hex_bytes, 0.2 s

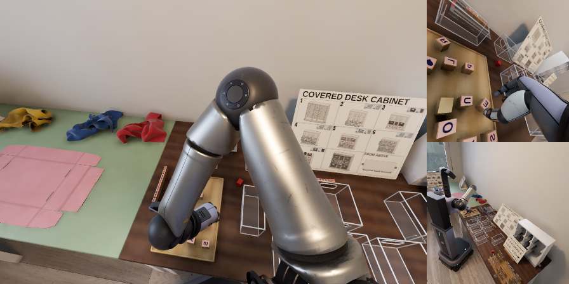R -22 557 174, 3 100 2, 79 -4 62, 17, tips 12 18 105, 13 60 105, 5 36 62, -8 34 55. Base. Head -20 49. Camera 611, 0 76 66, 100 0 0

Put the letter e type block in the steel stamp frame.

80480885A80180080FC9B800800800800800800800800800800800800800800800800800
